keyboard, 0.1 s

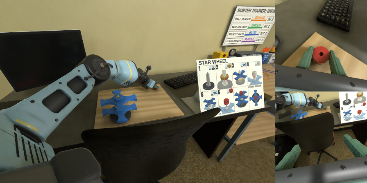R 267 152 -7, -26 44 86, 95 -1 30, 110. L 124 397 707, 61 61 51, 63 3 -78, 39. Base. Head 44 32. Camera 428, 0 53 85, 100 0 0

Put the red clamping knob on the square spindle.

L> r6 x10
